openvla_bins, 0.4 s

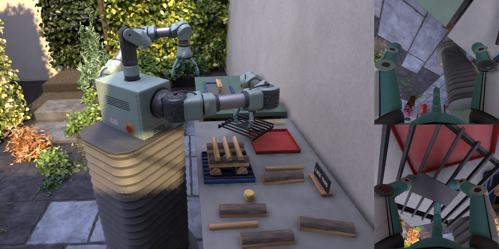R 310 -2 1476, 2 91 42, -70 31 -64, 67, tips 0 -54 147, 30 19 146, -29 19 146. L -14 -302 1617, 3 89 46, 91 16 -37, 142, tips 0 82 147, 71 -41 147, -71 -41 147. Base. Camera 1624, -4 -89 -46

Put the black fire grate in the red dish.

188 137 106 122 50 95 93 128 128 128 130 128 128 128 127 128 128 128 128 128 128 128 255 128 128 128 128 128 128 128 128 128 128 128 128
